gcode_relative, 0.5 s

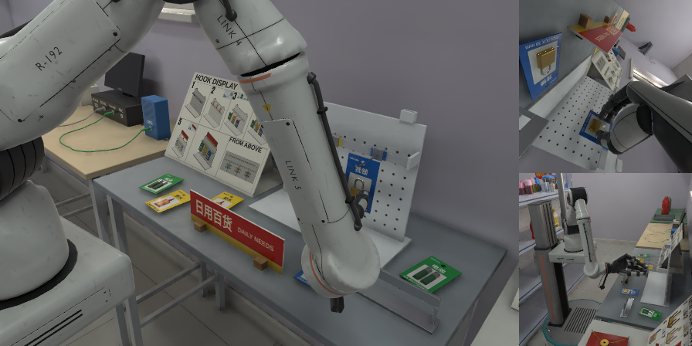R 582 -283 164, 99 -12 -10, 13 99 4, 26, tips 21 43 176, 33 88 177, 9 93 177, -14 61 80, -31 59 73. Base. Camera -104 -550 542, 73 53 -43, 59 -81 1

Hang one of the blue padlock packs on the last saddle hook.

G91 G1 X32.6 Y-3.8 Z-4.2 A-0.5 B-4.4 C0.0 S11.5
